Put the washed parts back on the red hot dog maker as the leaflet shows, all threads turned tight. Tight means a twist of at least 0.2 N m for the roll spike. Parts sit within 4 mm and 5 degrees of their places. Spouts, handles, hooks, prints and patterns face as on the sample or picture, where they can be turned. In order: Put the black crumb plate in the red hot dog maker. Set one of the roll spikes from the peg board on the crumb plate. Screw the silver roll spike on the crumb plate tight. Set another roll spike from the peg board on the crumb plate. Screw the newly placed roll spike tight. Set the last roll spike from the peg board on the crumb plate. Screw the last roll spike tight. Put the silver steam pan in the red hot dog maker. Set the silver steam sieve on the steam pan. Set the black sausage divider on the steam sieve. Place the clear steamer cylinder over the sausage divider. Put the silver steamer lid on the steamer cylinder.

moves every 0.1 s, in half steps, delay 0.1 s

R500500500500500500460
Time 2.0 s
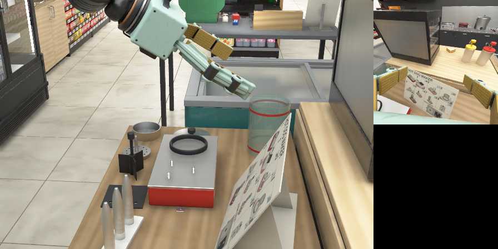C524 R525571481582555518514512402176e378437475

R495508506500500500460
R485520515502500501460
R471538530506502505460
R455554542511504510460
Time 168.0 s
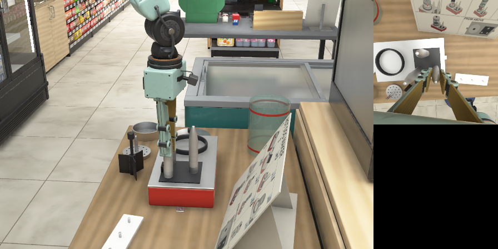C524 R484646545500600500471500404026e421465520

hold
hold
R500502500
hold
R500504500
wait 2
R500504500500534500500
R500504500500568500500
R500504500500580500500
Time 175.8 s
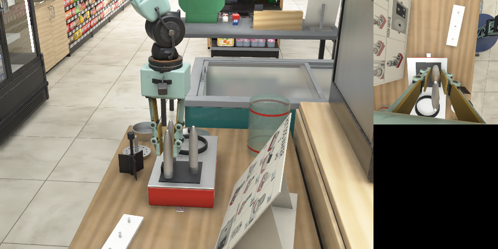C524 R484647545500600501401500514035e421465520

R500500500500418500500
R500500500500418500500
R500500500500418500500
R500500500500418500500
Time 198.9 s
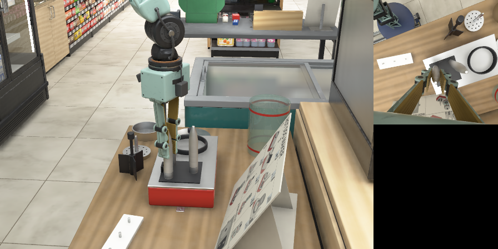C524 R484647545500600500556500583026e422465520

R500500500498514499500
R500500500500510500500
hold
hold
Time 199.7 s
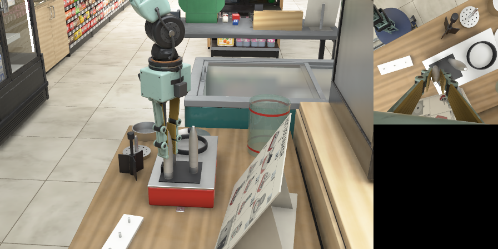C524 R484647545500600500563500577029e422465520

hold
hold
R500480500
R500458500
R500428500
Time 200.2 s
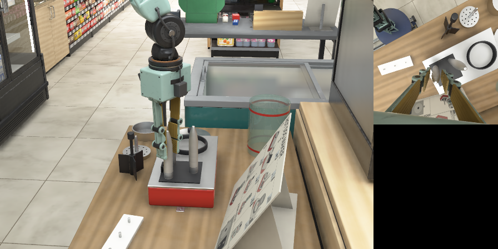C524 R484646545500600500564500577038e421465520

R501410503
R498398512503494495500
R492406528505488491540
R482440552505482487540
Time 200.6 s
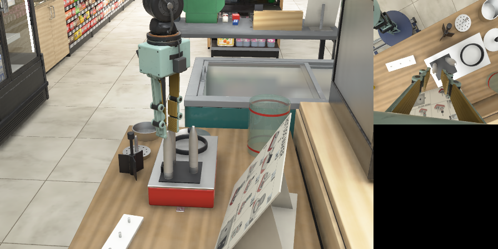C524 R484628546502600501562498578038e409455516

R480478573505474487540
R476512580504468488540
R478530576504464488540
R479538575504462488540
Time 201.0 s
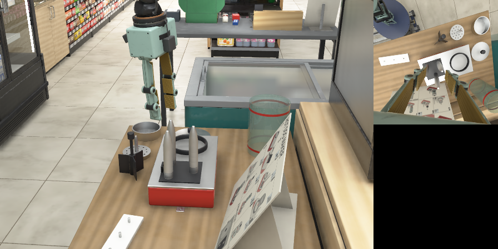C524 R480620557510599504550491586067e399450519

R477538574504462488540
R478538572504462488540
R477538574504462488535
R477540574504462488500
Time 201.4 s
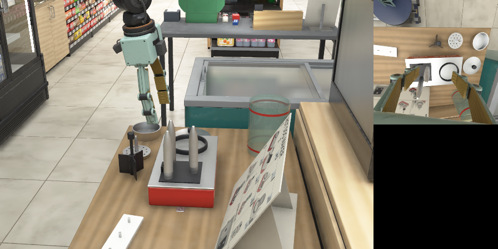C524 R475629574518598510520487597120e399453528

R479538575504462488500
R477538574504464488500
R476540576503464486500
R476540576503462486500
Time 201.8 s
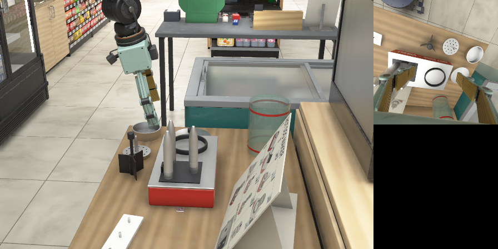C524 R471637590522596516492486599140e400457538

R475540577503462486500
R477540578504464484500
R474540579504464484500
R472540578502466483500
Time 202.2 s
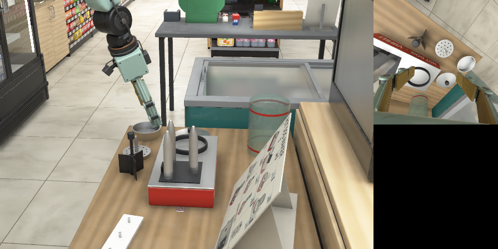C524 R466645606527593523464487593140e401463548

R469542581502466483500
R471542582503464481500
R475542582503464481500
R472544587505466482500
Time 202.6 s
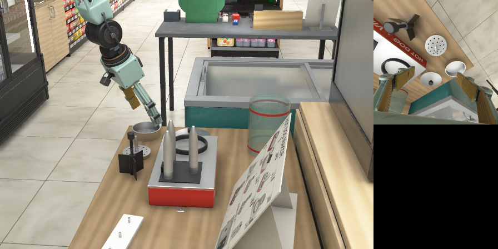C524 R461653622531590531441493580140e401470561

R470548591504468484500
R474548588504474488500
R477544578504482493500
R488536553
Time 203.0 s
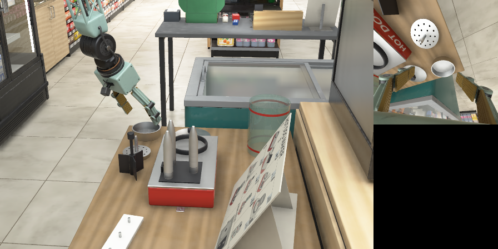C524 R455663641533586539424500565140e400480575

R500528530
R505514512504498500500
hold
hold
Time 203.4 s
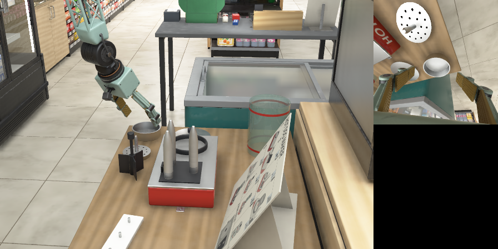C524 R454669648533585541421500562140e401486581

hold
R506516505500500500500
R510532512
R513544518
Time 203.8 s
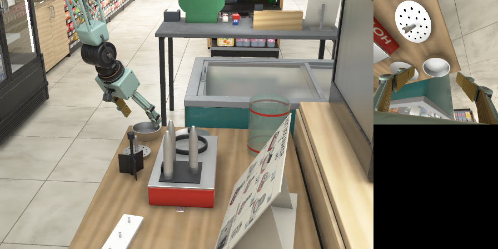C524 R454670649533585542421500561140e402487581

R515540519
R512534515
R510524512
R503510506
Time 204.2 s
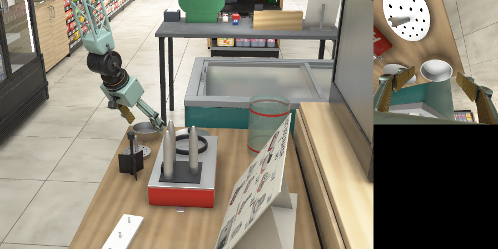C524 R457677652532585542421500561140e406495586

hold
hold
R500500500500500500460
R500502500500500500460
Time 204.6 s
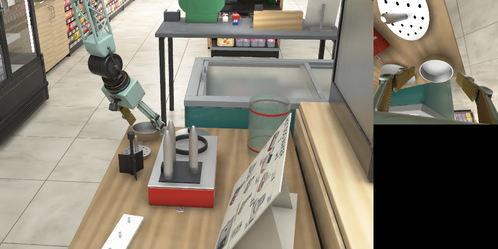C524 R458680653533585542421500561140e406496587

R500500500500500500460
R500500500500500500460
R500500500500500500460
R500500500500500500460
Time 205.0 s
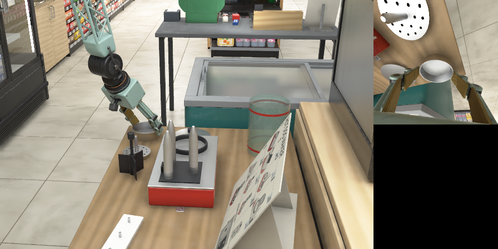C524 R458680653532585542421500561109e406497587

R501500498500500500490
R500500500500500500490
R500500500500500500490
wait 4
R501482498
R502460496
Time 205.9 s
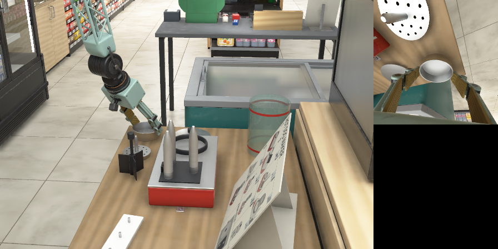C524 R458680653532585542421500561109e406496587

R510432485500504500500
R521416473497506501500
R535420451499510502500
R550436431500514500500
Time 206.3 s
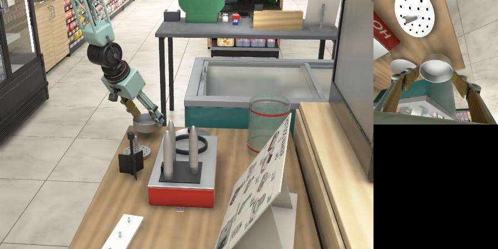C524 R459670651534584542422500563109e403487580

R562458417501516498500
R564472409500516500500
R566480408498516499500
R567482407498518499500
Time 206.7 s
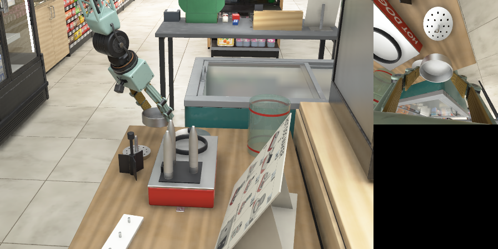C524 R470657636537585539428499570109e406478566

R566480408498518499500
R566480408498518499500
R566480408498516499500
R564484409498516499500
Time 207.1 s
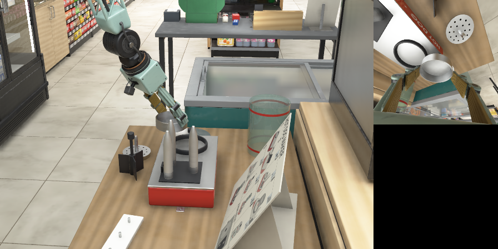C524 R485653614541585534438499579109e412474554

R555496421498512499500
R543512439496508498500
R528524465
R512528486
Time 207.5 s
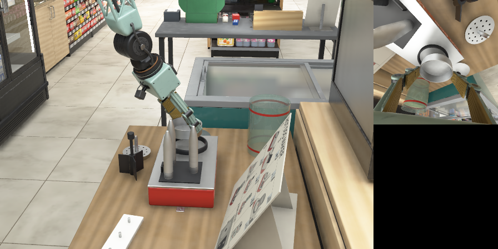C524 R497652598543585530444499583109e419473544

R501520498
hold
hold
hold
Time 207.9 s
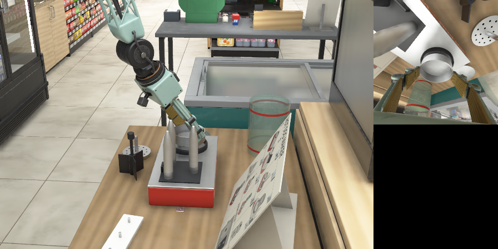C524 R498656596544585529445500584109e421476546

R500508500502500501500
R500516500
R502522501
R500522500
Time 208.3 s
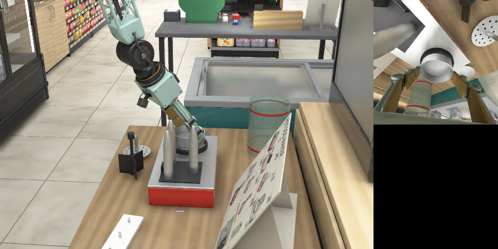C524 R498657596544585529445499584109e422477546

R498520499
R498518499
hold
R500502500
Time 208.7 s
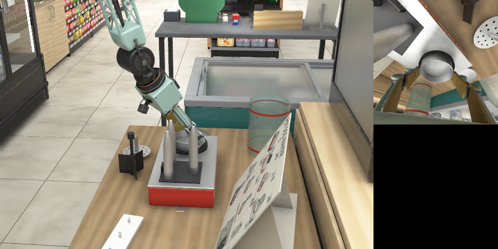C524 R498662596544585530445499584109e425480547

hold
hold
R500502500500500500519
hold
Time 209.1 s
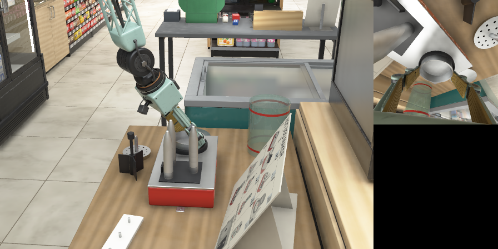C524 R498662596544585529445499584109e425480548

hold
R500500500
hold
hold
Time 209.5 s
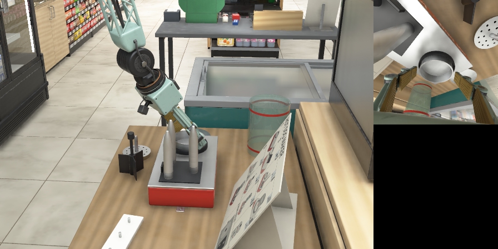C524 R498662596544585529445500584128e425480548

R500492500
R500476500
R497452501500500500460
R496430500500500500460
R480430503500500500460
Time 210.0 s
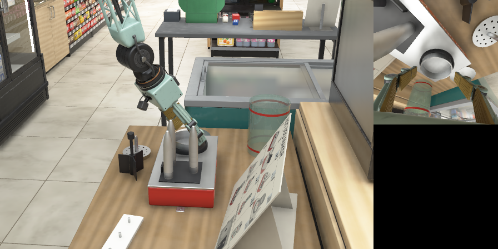C524 R498659596544585529445499584128e422477546

R457448509500500500460
R431478516500500500460
R412504517501500498460
R402520519501498498460
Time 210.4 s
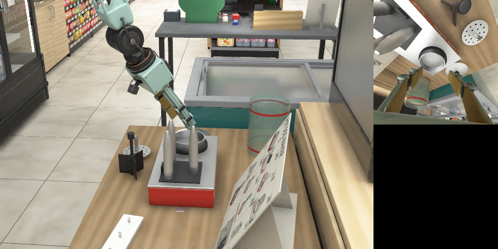C524 R489646598545584530445499584082e412467544

R398526521501498498472
R399526519
R399526519
R402524519500498500500
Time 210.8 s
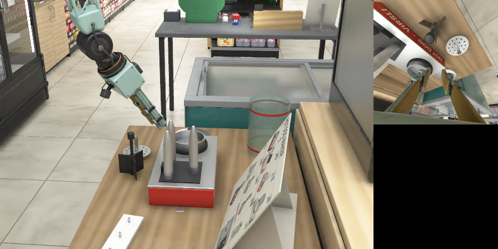C524 R468650602546583531445500584040e404467553

R404524520
R414522518
R434518515
R460518511
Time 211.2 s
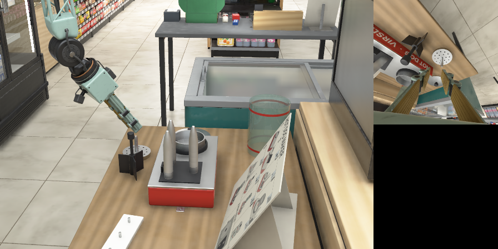C524 R448655605547583531445501583040e396469564

R488520510
R503518508
hold
hold
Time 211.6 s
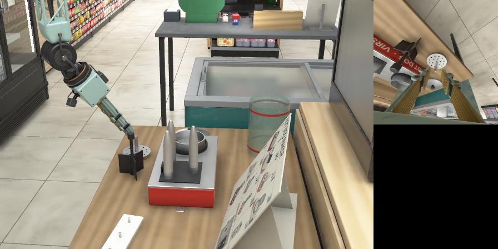C524 R443659607547583531445500583040e394472569

hold
hold
R506512505
R515524510
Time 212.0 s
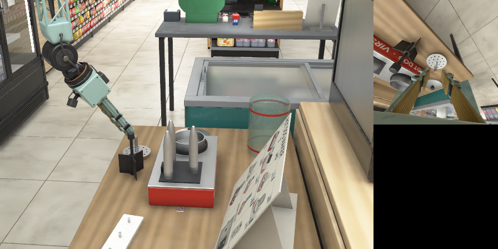C524 R444659607546583531444500583040e395472569

R526542516
R528550519
R528550519501500498500
R522540514
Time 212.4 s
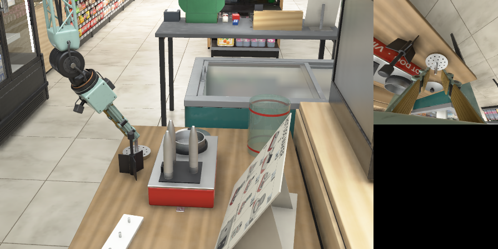C524 R447665610546583531444500583040e400479574

R514526507
R511516508
R504508505
R502504501
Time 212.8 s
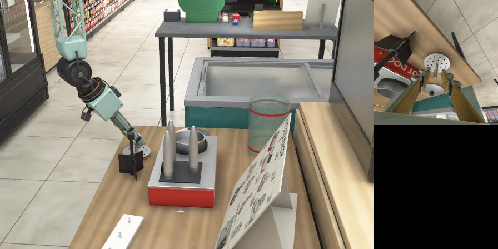C524 R452674613547583531444500583040e405486578

hold
R501500498500500500460
hold
hold
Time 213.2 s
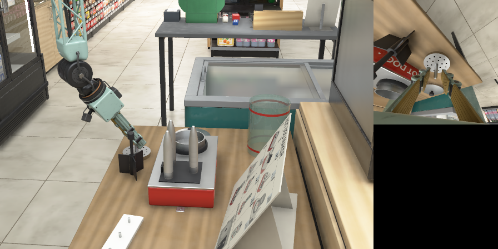C524 R452674613547583531444500583040e405487578

hold
hold
hold
hold
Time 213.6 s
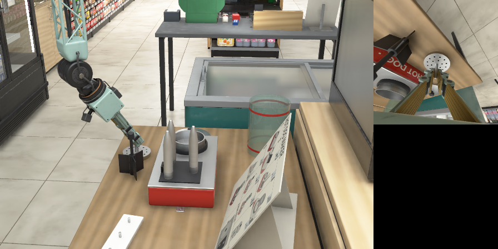C524 R452674613547583531444500583011e405487578

hold
R500482500
R500462500
R506434497
R516414495
R529404488499498502500
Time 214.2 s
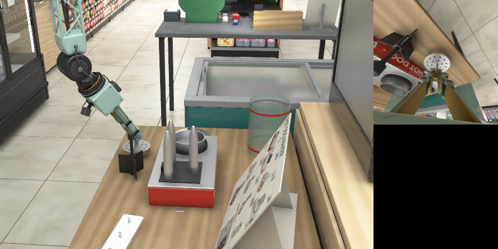C524 R453667613547583531444500583011e402480573

R545406483
R567420476502498501500
R580436472503498499500
R592458467
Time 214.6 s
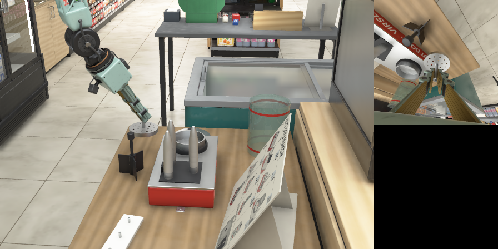C524 R460649610545583531443500582011e397465556

R597474465
R601488463500500496500
R599496462500498496500
R587504467
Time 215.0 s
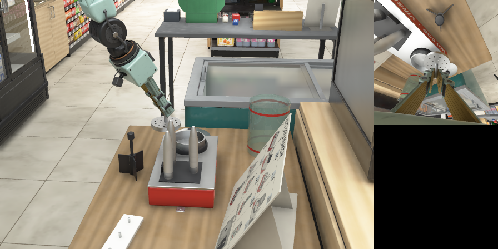C524 R482641602545584532442499582011e405463544

R573508473
R544514485
R519520494
R503514499
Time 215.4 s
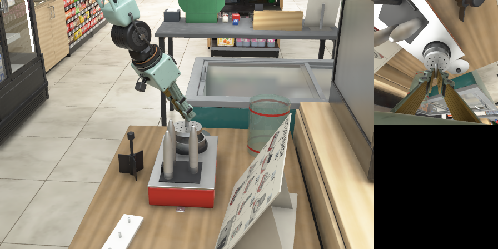C524 R497642596545583533441500581011e415467539

R500506500
hold
hold
R500508500
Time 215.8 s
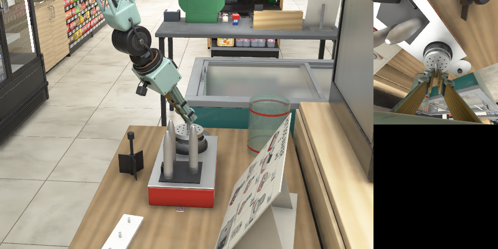C524 R498645596546583533442500581011e416469540

R498516499
R500522500
R498524499
R498530499
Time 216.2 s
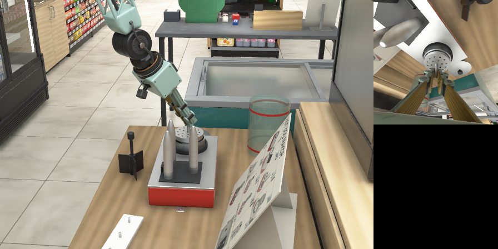C524 R498648596546583533442500581011e418471541

R499534502
R500528500
R500522500
hold
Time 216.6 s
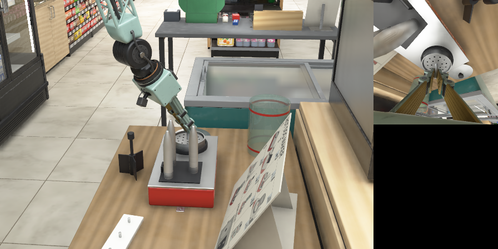C524 R498654596546583533442500581011e422475544

hold
hold
hold
R500502500499500502521
hold
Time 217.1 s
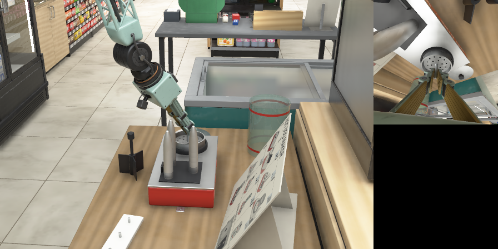C524 R498656596546583533442500581011e422476545

hold
R500500500
hold
hold
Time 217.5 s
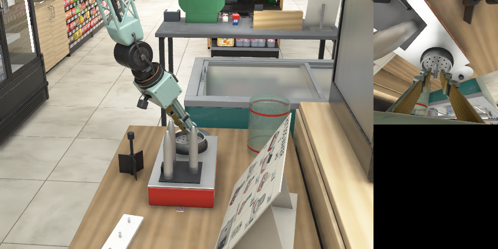C524 R498656596545583532442500581032e422476545

R495492497502500501500
R487476491502498501500
R471456482503492499518
R453440473503486499500
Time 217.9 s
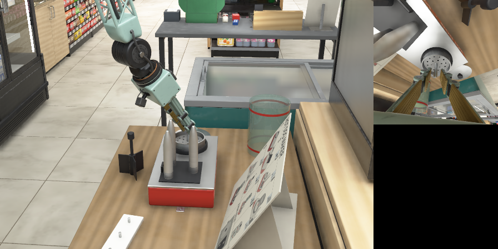C524 R496652595545583534441499581032e421474543

R436436471501478498500
R419446473502468496500
R407466476504462497500
R400482470504460500500
